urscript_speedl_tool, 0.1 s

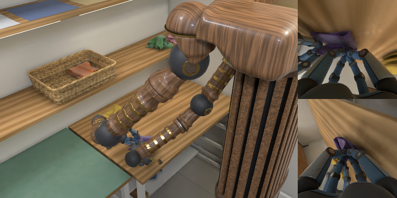R -41 1152 1209, 21 57 79, -89 45 -8, 3, tips 0 -12 178, 8 -2 180, 4 10 179, -12 0 182. L -109 1140 1297, 65 70 30, -76 62 20, 4, tips 0 11 178, 16 -2 181, -1 -12 179, -5 0 177. Base. Camera 1196, -2 55 83, 100 3 0

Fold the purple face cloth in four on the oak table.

speedl(in_tool([0.007, 0.001, 0.001, 0.10, -0.04, -0.33]), a=5) # right
rq_move(255) # right
set_thumb([0.000, 0.000, 0.000]) # right
set_index([0.000, 0.000, 0.000]) # right
set_middle([0.000, 0.000, 0.000]) # right
set_ring([0.000, 0.000, 0.000]) # right
speedl(in_tool([0.002, 0.008, -0.009, 0.03, -0.06, 0.06]), a=5) # left
rq_move(254) # left
set_thumb([0.000, 0.000, 0.000]) # left
set_index([0.000, 0.000, 0.000]) # left
set_middle([0.000, 0.000, 0.000]) # left
set_ring([0.000, 0.000, 0.000]) # left
set_base([0.000, 0.000, 0.00])
